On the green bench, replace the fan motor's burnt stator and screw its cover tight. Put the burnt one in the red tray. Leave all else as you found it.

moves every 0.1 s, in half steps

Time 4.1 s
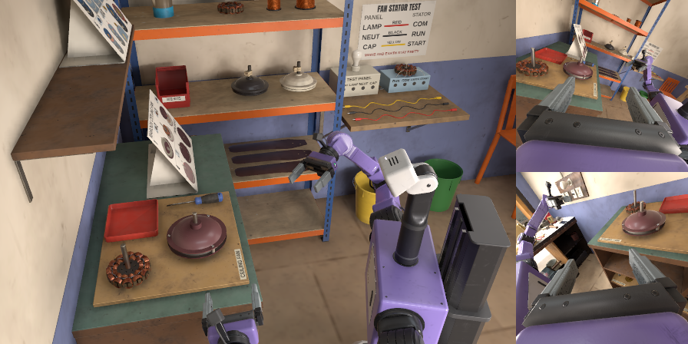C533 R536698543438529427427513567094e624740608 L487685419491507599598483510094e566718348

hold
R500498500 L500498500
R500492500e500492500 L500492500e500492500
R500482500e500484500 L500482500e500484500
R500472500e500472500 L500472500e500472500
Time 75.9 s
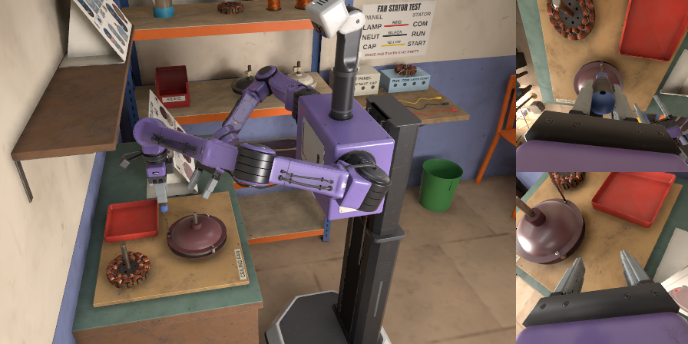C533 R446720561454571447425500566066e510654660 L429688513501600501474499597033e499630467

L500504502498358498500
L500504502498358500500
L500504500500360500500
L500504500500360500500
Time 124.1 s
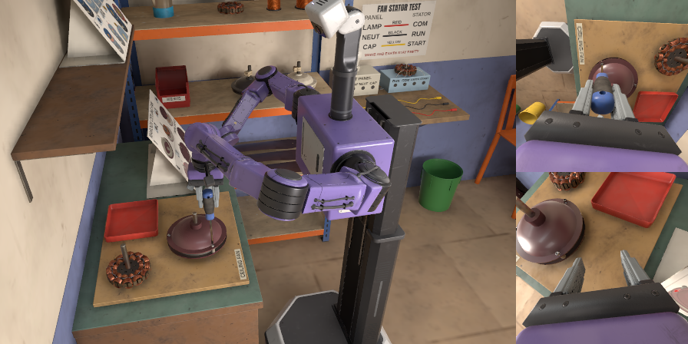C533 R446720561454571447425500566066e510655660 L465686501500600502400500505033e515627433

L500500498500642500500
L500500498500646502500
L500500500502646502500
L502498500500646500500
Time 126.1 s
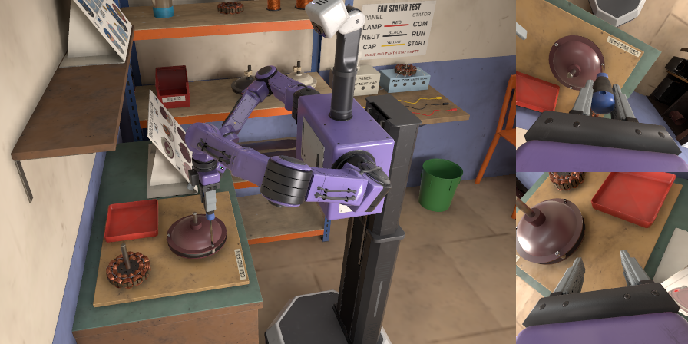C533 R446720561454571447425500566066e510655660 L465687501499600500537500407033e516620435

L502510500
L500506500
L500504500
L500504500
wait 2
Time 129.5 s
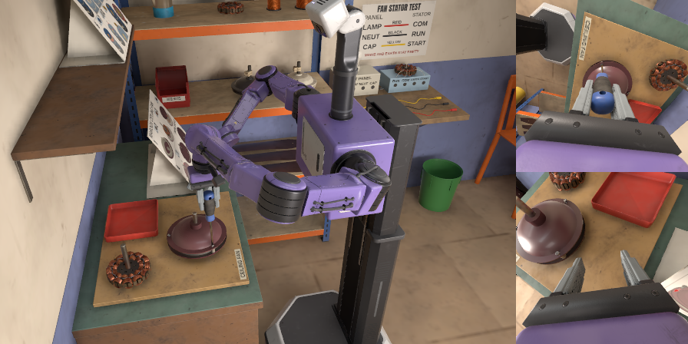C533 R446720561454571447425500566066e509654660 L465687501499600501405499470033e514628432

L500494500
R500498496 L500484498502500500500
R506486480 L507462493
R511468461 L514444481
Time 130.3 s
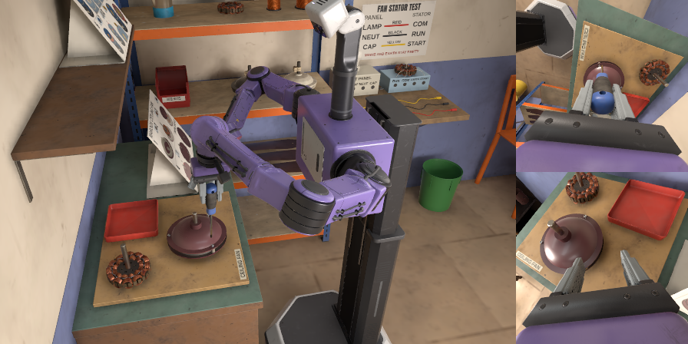C533 R449709547453571448426501567066e501653655 L468673489491599512405495470033e526626421

R523454410504518494500 L509488392534500529500
R523468412507528493500 L507492392536500529500
R523484420509536489500 L507492392536500529500
R520496429509538489500 L508490396534500527500
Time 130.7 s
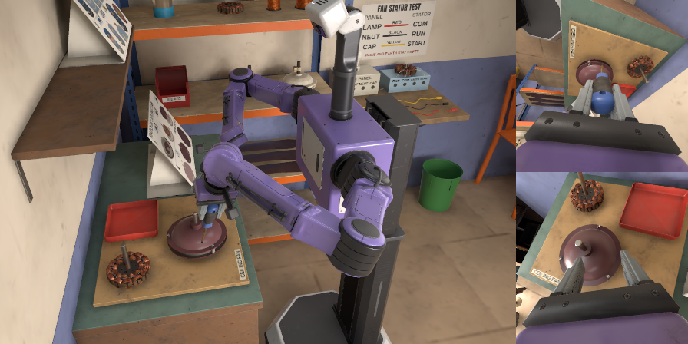C533 R453704533450575457436501577066e484648640 L469671472476592531406486468033e549638406

R519504437509540487500 L508492406530500525500
R519508443509538487500 L506492422524500522500
R516506451509534489500 L504496452515500513500
R513504461507528493500
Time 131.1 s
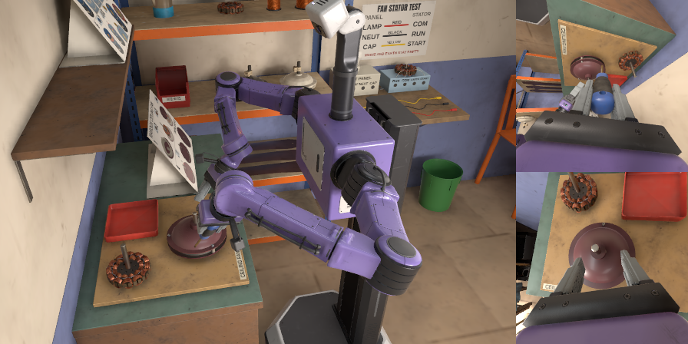C533 R456705522448582475458501591066e473645619 L470670457464581546409479465033e566646402

R508502477504518496500
L498498504500500500500
hold
L500498502
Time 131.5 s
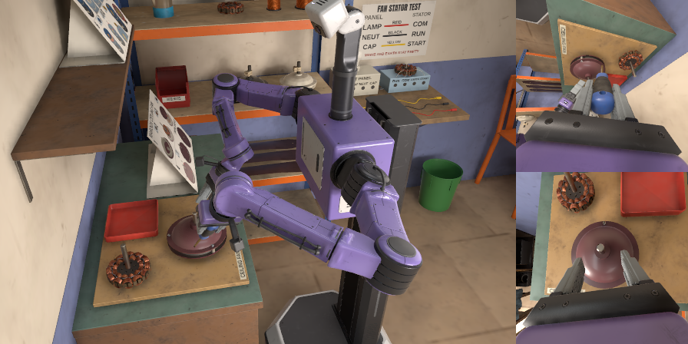C533 R457705519448583479463500593066e471643612 L470670457464581546409479465033e566646402

hold
R498502498
R488512495
R477524490500498498500
R471534490
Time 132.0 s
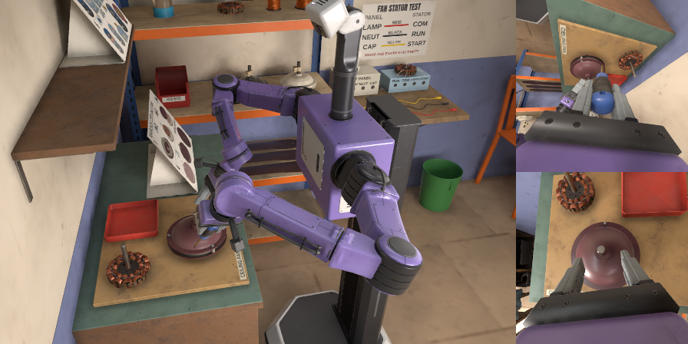C533 R456706519448583479463500593066e471645611 L470670457464581546409479465033e566646402

R471538488
R477538490
R483536493
R488534497
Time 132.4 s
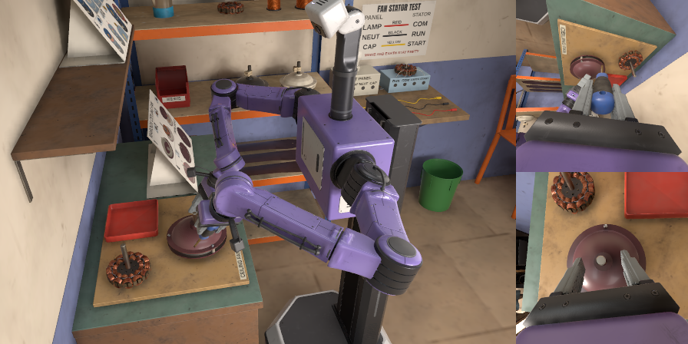C533 R451713517449583479462500593066e470649610 L470670457464581546409479465033e566646402

R492530497
R496520498
hold
hold
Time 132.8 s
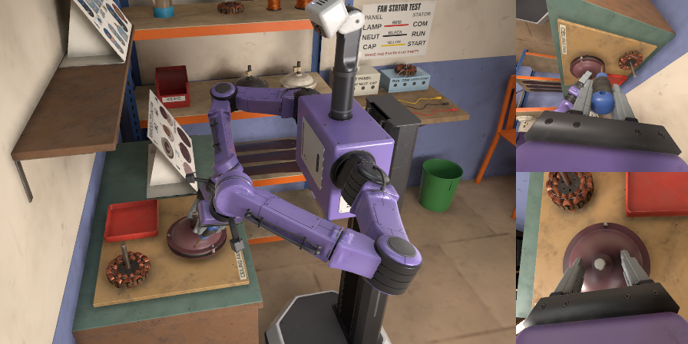C533 R449718516449583479462500593066e470651609 L470670457464581546409479465033e566646402

hold
R500500502500500500460
R500500502500500500460
R500500500500500500460
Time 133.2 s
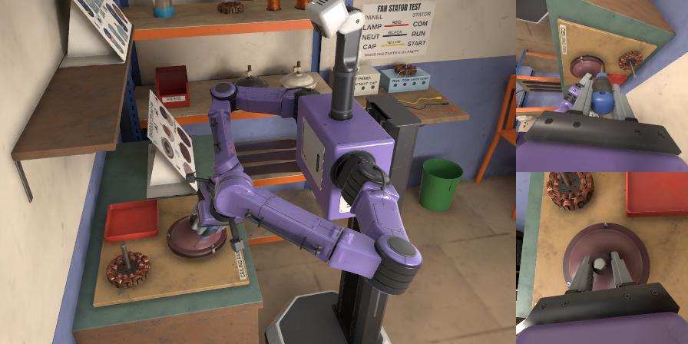C533 R449717516448583479462500593035e470651609 L470670457464581546409479465033e566646402

R500502500500500500490
R500502500500500500490
R500502500500500500490
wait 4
R500498500
R500494500
R500490500
R500484500
R500482500
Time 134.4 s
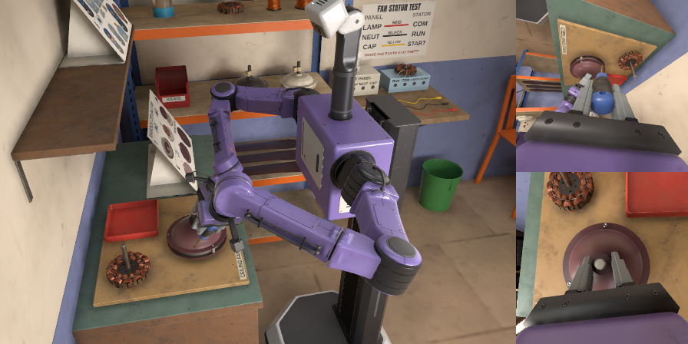C533 R449717516449583479462500593035e470650609 L470670457464581546409479465033e566646402

R500482500
R500486500
R500490500
hold
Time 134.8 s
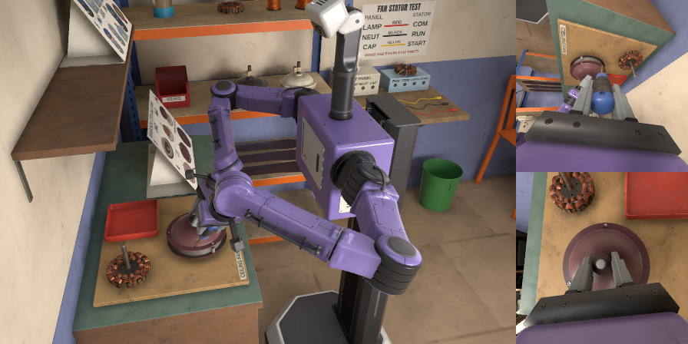C533 R449714516449583479462500593035e470649609 L470670457464581546409479465033e566646402

hold
hold
R502476500
R502456500
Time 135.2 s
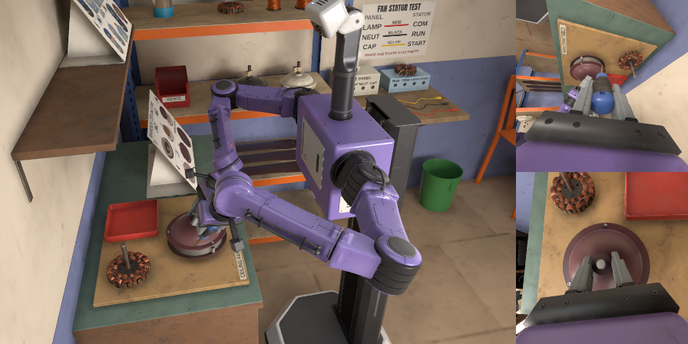C533 R449712516448583479462500593035e470649609 L470670457464581546409479465033e566646402

R502434500
R502426500
R500418500e505468508
R500418500
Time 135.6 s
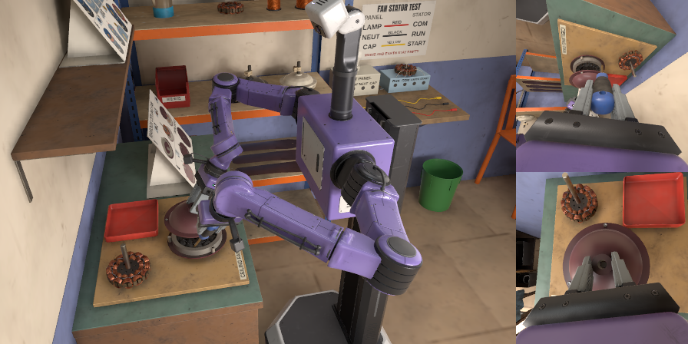C533 R449699516449583479462500593035e471642611 L470670457464581546409479465033e566646402

R500428500
R502440500
R502464500
hold
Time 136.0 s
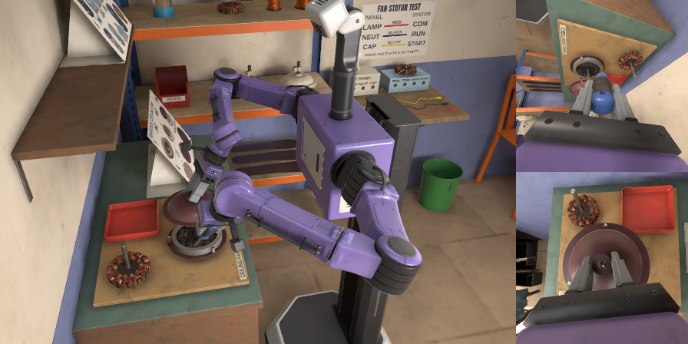C533 R450690516449583479462500593035e472638612 L470670457464581546409479465033e566646402

hold
hold
R500498526500508500500
R502498552500516500500
R501498584500524502500
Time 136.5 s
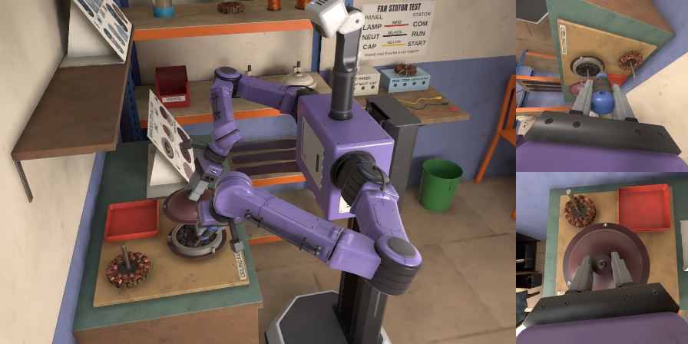C533 R449690520448583481466500594035e473637614 L470670457464581546409479465033e566646402

R502500602500528502500
R501500614500532500500
R503504617500534500500
R501514610500534500500
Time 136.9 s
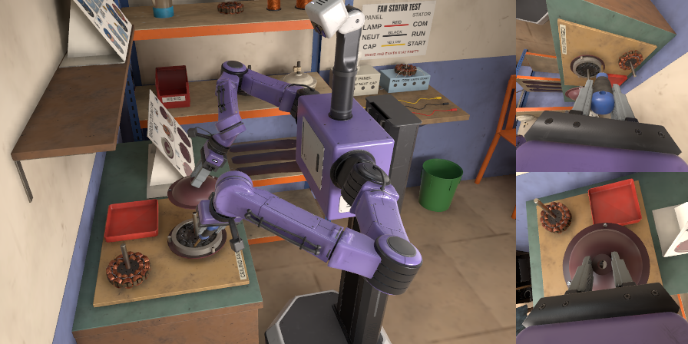C533 R450690536445583489481501598035e478637628 L470670457464581546409479465033e566646402

R502528602500530500500
R503544589500528498500
R502558576500524500500
R503568564502522500500
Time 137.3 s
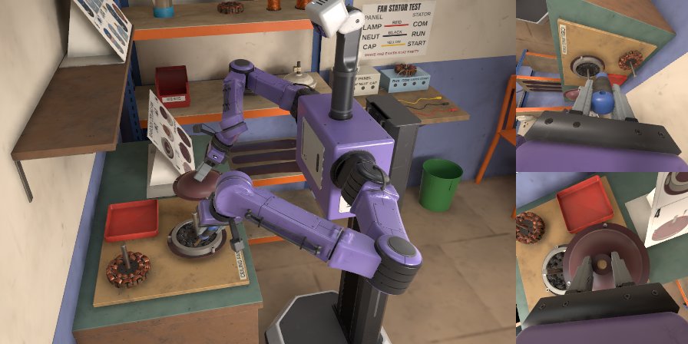C533 R450697555444583500501501600035e484640639 L470670457464581546409479465033e566646402

R503572558502520500500
R504572548500518498500
R503574540500514500500
R502572526500508500500
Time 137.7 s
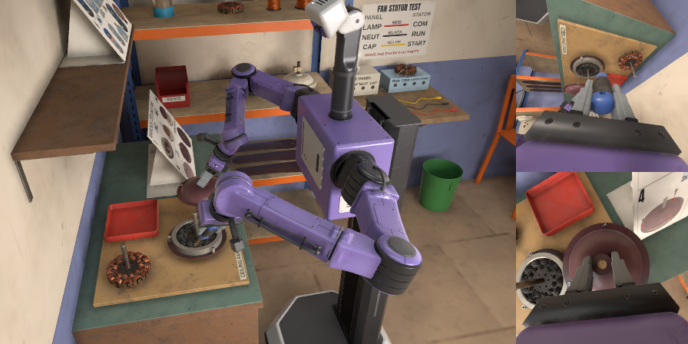C533 R450711565444583506512501599035e487646643 L470670457464581546409479465033e566646402

R501568514
R502554504e496532498
R502542500e495522494
R502532500e496518496
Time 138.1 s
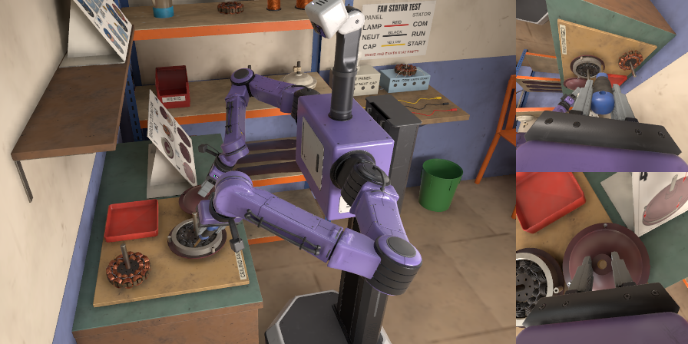C533 R450722566445583507514500599035e486651642 L470670457464581546409479465033e566646402

R502526500
R502518500
hold
hold
